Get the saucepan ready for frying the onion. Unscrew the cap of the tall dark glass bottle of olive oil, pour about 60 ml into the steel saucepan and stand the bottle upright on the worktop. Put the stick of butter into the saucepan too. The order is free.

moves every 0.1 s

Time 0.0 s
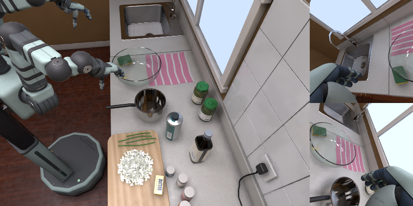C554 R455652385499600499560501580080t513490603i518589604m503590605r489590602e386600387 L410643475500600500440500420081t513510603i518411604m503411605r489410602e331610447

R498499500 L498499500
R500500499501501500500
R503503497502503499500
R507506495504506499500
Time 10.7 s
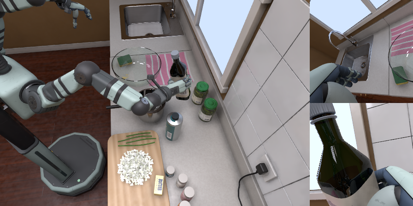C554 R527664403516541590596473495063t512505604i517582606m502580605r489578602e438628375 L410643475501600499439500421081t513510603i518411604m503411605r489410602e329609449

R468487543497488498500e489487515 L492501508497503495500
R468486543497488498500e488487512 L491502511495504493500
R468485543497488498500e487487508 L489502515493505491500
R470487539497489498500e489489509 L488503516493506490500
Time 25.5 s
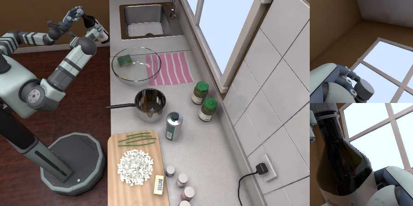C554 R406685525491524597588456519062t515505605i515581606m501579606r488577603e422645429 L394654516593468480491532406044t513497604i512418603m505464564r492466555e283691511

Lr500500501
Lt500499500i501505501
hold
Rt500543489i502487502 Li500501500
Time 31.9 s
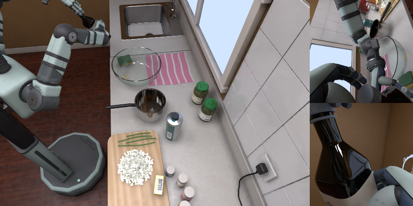C554 R406684526442559557537456582063t513505605i517581606m502579606r489577602e404629429 L392653518539589525425515565049t513492605i520430605m505429605r492466556e292628498

Li500499500
Lr500500499
Lt500498500i500502500m500502500
Lt500495500i500505500m500505500
Rt501543489m502484498
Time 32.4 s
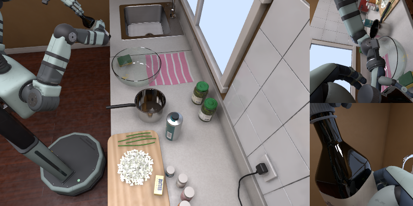C554 R406684526442559557537456582063t513505605i517581606m502579606r489577602e404629429 L392653518539589525425515565047t512491605i520432605m505431605r492466555e292628498

Lt500495500i500505500m500505500
Lt500496500i500505500m500505500
Lt500496500i500505500m500505500
Lt500496500i500505500m500505500
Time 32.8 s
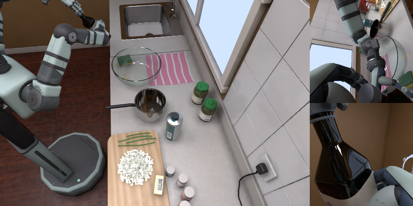C554 R406684526442559557537456582063t512505605i517581607m503579606r489577602e404629429 L392653518539589525425515565035t512485605i520438605m505437605r492466555e292628498

Lt500496500i500505500m500505500
Lt500496500i500505500m500505500
Lt500496500i500505500m501505500
Lt500501500i500501500m501505500
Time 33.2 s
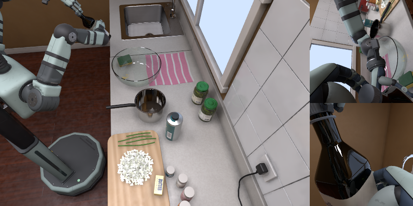C554 R406684526442559557537457582063t512505605i517581607m503579606r489577602e404629429 L392653518539589525425515565027t512482605i520442606m505443605r492466555e292628498

Lm500505500
Lm500505500
Lt501493499i500504499m500501499
Lt501488498i499506499m500502499r500500498
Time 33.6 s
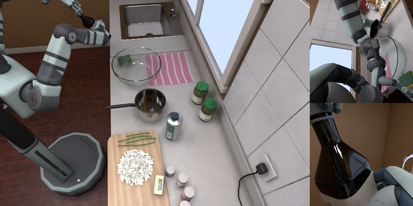C554 R406684526442559557537457582063t512505605i517581607m503579606r489577602e404629429 L392653518539589525425515565027t512484605i520443605m505447606r492466555e292628498

Lm500501499
Lt501489498i499506499m500503499r500500497
Lt501488498i499507498m500505498
Li499508498r500500498
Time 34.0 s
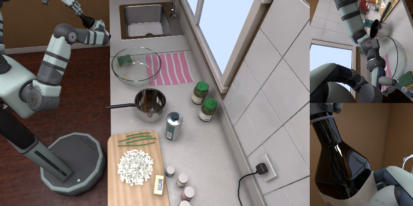C554 R406684526442559557537457582063t512505605i517581607m503579606r489577602e404629429 L392653518539589525425515565024t512481604i520443606m506446605r492466552e292628498

Lt501488497r500500498
Rt503543489i499487501 Lr500500498
L500499497500499500500r500500498
R500497497501501500500 L500499497498494498500
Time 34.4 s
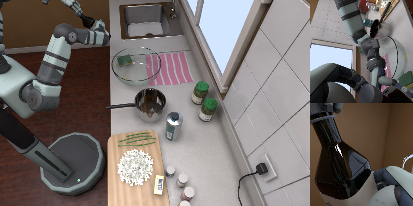C554 R406684526442559557537456582062t512505605i517580606m503579606r489577602e404629429 L392653518539589525425515564024t512481604i520443606m506446605r492466550e292628498

R500497497502503501500 L499499497495487496500m499505498r500499498
R499497497503506502500 L498499498491480494500e487513509
R498498496504507502500 L498499498489475493500
R499498497504508502500 L499500498488472492500t503488498r500499499
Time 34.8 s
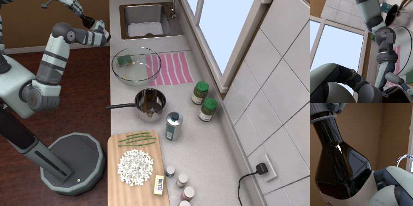C554 R406684526445556562542455579062t512505605i517580606m503579606r489578602e403627429 L392653518539589525414526544024t511481604i520443606m505446605r492465548e286633501

R500498497504508502500 L500499497488471492500t504488498r500499499
R500498496504508502500 L500499497488472492500
R500498496504507502500 L500499497488472492500t504486497i499508498r500499499
R500498497503507502500 L500499497488472492500t503484496i499509498m500506498
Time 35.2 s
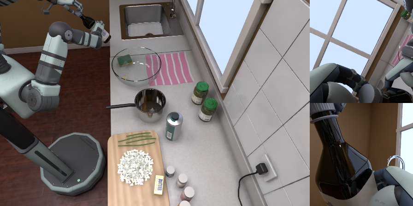C554 R406685526452550572554452569062t512505605i516580606m503579606r489578602e401626428 L392653518539589525410542492024t512481605i520443606m505446605r492464547e282633501

R499498497503508502500e502499498 L500499497488472492500t503486497m500505498e510494497
R499498496504508502500 L500499497488472492500t502487497i499508498
R500498496504508502500e506501498 L500499497488471492500t503485497i498509498
R499497497504508502500 L500498497488471492500t503483496i498510497m500506498
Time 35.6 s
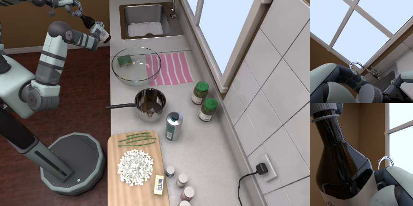C554 R406685526459545580563451560062t512505605i516580606m503579606r489577602e402625427 L391653518539588525428547448023t512481604i520443606m505446605r492464547e288629498

R499498497504508502500 L501499497487472492500
R499498497504508502500 L500499498487472492500e529476479
R498498497504508502500 L500499498488471492500e530471470
R498498497504507502500 L500499497488471492500e531472464
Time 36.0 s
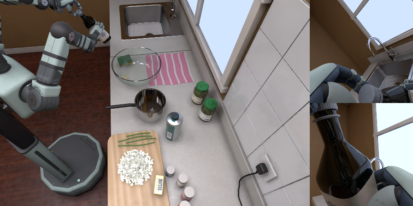C554 R406685526467539586572451549062t512505605i516580606m503579606r489577603e404625427 L392653518539588525464540416023t512481605i520443605m505447605r492464547e299618489

R498498497504507501500 L500499497487471492500e532476462
R498498497504508501500 L499499498487471492500e533481462
R498498498504508501500 L499499498487471492500e534486463
R498499498503508501500 L500499498487471492500e535492464
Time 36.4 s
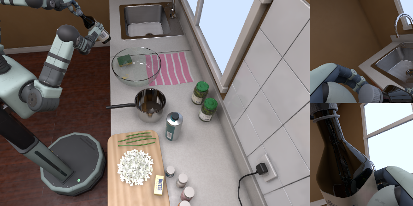C554 R406685525475534591578451540062t513505605i516580606m503579606r488577603e409629427 L391653518539588525502527404023t512481605i520443605m505447605r492464547e311609472

R498498498503507502500e514516504 L500499498488473492500e534497467
R498498498503506501500 L500498498490478494500e528501475
R497497498503505500500 L498497498493484496500
L496495497497492498500t503488497i499508498m500504498e511501489
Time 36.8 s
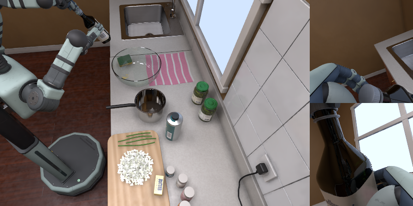C554 R406685525484529594583452529062t514505605i516581606m503579606r488577603e416635427 L392653518539589525542507409023t512481605i520443605m505447605r492464547e323609461

L495492497499497499500e503498489
L492486495t502488497e498496488
L491483493m500503499e496495487
L492485494e497496488
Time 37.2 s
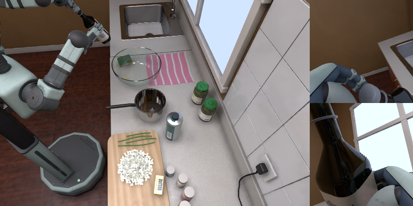C554 R406685525485529594583452528062t513505605i516581606m503579606r488577602e416636428 L389648516539589525544506410024t513481605i520443605m505447605r492464547e322606455

L495490496e499498492
L497495497e501500496
Rt500542489i501487502m501484498
hold
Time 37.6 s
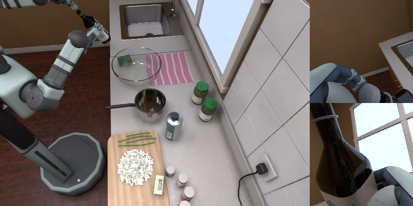C554 R406685525485529594583452528062t513505605i516581606m502579606r488577602e416636428 L388645515539589525544506410024t513481604i520443605m505447605r492464547e321605452

L499499499t500487497
hold
hold
hold
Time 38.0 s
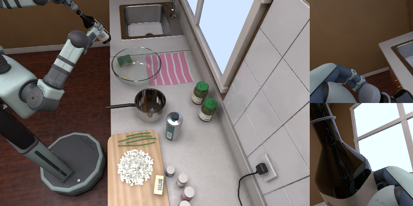C554 R406685525485529594583452528062t512505604i517581606m502579606r488577602e416636428 L388645516539589525544506410024t512481604i520443605m505447605r492464547e321606452

R499498499 L498500499
hold
R498497499
hold
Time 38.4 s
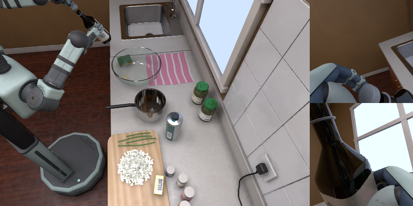C554 R406685526485529594583452528062t511505604i517581606m502579606r488577602e416636428 L388645516539589525544506410024t512481604i520443605m505447605r492464547e321605453

hold
hold
R503496495500499500500
R507493491499498500500
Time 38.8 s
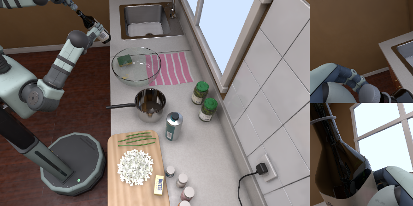C554 R406684525484530594583452529062t511505604i517581606m502579606r488577602e416635427 L388645516539589525544506410024t512481604i520443605m505447605r492464547e321605453

R512488485497497501500 L499500499501502500500
R517486479496495502500 L499500499501504501500
R524482473494493503500 L499500499501507502500
R530478468492492504500 L500502500501510503500
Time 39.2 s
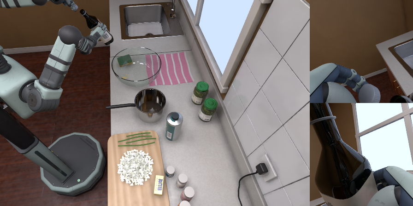C554 R413681519478534591582456536062t511505604i517581606m502579606r489578602e413622417 L388646516539589524540507409024t512481604i520443605m505447605r492464547e319605454

R533475466492492504500t503542489e510477456 L500503501501513504500
R533474465492491504500e519486452 L501503503501515505500
R534475465492491504500e519491451 L502504504502516506500
R533475464492491504500e516495453 L502506504502517506500
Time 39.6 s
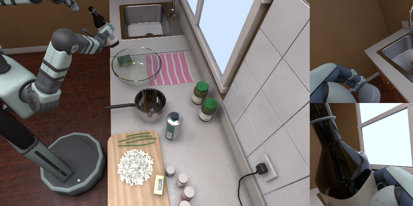C554 R429670502462545581579470554062t511505604i517581606m502579606r489578602e419614396 L390648517536592517517512402024t512481604i520443605m505447605r492464547e314604458

R533475464492490505500e513499457 L504509505502518505500
R532474465492490505500e511502463 L508512506501518505500
R532475466491491504500e510504469 L512516508501517506500
R533476467491491504500 L517520510501517506500
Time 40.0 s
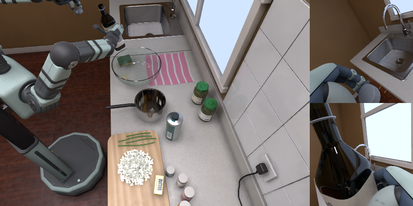C554 R443660486447551568572484568062t511505604i517581606m502579606r489578602e423614378 L394653520531594510489514402024t512481604i520443605m505447605r492464547e311605464

R534476467492491505500 L521525511501518506500
R534476466492491505500t504542489r501491501 L523527512501518506500
R532476466491491504500 L524528511501517506500t501487497
R531477466491492504500 L524529511501517506500t500488497
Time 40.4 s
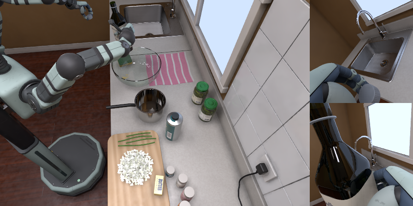C554 R459651470435554553562499578062t511505604i517581606m502579606r489578603e429619370 L404665525523597504461513409024t512481604i520443605m505446605r492464547e318611472

R528479465491493505500t505542489r501492500 L523529510501518506500
R524484465491495505500 L522530510501518506500
R518492464491499505500 L523531509501517506500t502488498
R512500463491502506500 L522531508501517505500
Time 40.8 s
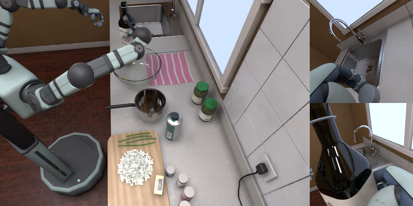C554 R470646456428555541556512582062t511505604i517581606m503579606r489578603e436626367 L414678529515599500440509421024t511481604i520443605m505446605r492464547e329621479

R504509461490507506500 L521531507501518505500
R498516460490510506500 L520530507501517505500t502487497
R494516464491510505500e483487486 L516528505501513504500
R494516470492510504500e485485502 L512524503501510503500
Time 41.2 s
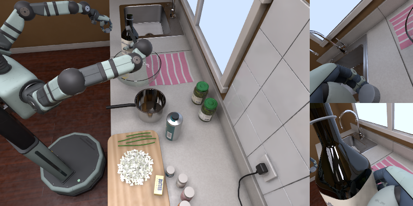C554 R472652437427554542564531571062t511505604i517581606m503580606r489578603e429622358 L425693532505600499420504440024t512481604i520443605m505446605r492464547e339634484

R494517472492509504500e486484513 L510524504501509503500t501488497
R494520467491511505500e486483515 L509530504501508503500
R493523461490513506500e484484515 L508537503501507502500
R492523458489513506500e486487517 L504540501500505501500
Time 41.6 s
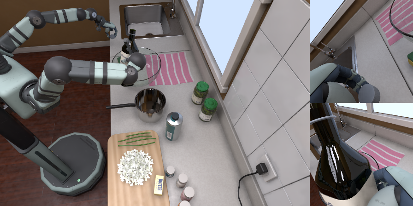C554 R470662423431554548572544553062t511505604i517581606m503580606r489579603e421614363 L430707534500600500413500451024t512481604i520443605m505446605r492464547e346647485

R492524457489513506500e490490516 L500541500500502500500
R493524458489513506500 L498541499
R493525458489514506500e496496513 L497540499
R493525458489514506500t506542489e500499517 L498536499
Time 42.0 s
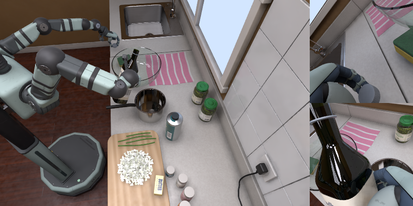C554 R468674404437556554577557529062t511506604i517581606m503580606r489579603e416609369 L431725534500600500412500453024t512481604i520443605m505446605r492464547e348658488

R494525459489513506500 L498531500
R494524461489512507500 L497525500
R493522465489511507500 L497519499
R493518471491509506500 L497512499
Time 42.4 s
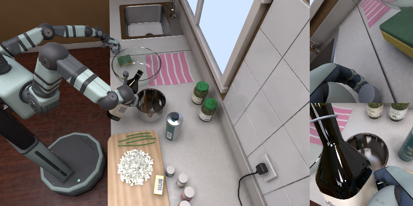C554 R466685388442559556574567505062t512506605i517582606m503580606r489579603e417610374 L431737534500600500412500453024t512481604i520443605m505446605r492464547e349666488

R494513479493507505500 L497508500
R495509487494504504500 L497505500
R496505493496501503500 L498503499
R497501497 Lt503487497
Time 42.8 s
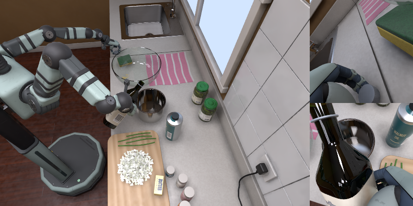C554 R464690381443560556570572494062t512506605i517582606m503580606r489579603e419611376 L431740534501600500412500453024t511481604i520444605m505446605r492464547e350668488

R498499499499500501500 Lt503485497i499509498m500504499
R499498500 Lt503483496i499510497m500505498
R499497500499500501500 Lt503482496
hold
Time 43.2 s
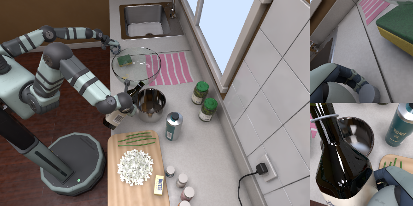C554 R464691381442560555569572494062t513506605i517582606m503580606r489579603e419611376 L431740534501600500412500453023t512481604i520444605m505447605r492464547e350669488

hold
hold
hold
R498498501
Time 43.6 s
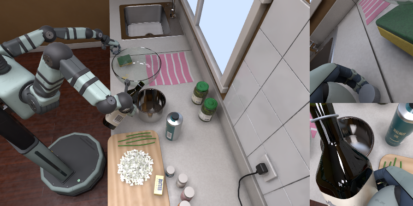C554 R464691381442560555569572494062t513506605i517582606m503580606r489579603e419611376 L431740534500600500412500453023t512481604i520444605m505447605r492464547e350669488

hold
R498498501
hold
hold
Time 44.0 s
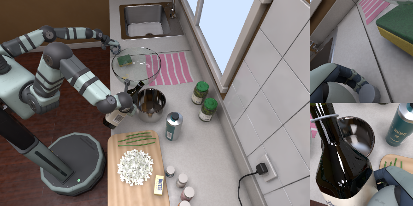C554 R464691381442560555569572494062t513506605i517582606m503580606r489579603e419611376 L431740534500600500412500453023t512481604i520444605m505447605r492464547e350669488

hold
Lt501491498i499505499m500502499
Lt500501500i500501500m500501500
Li500499500m500499500
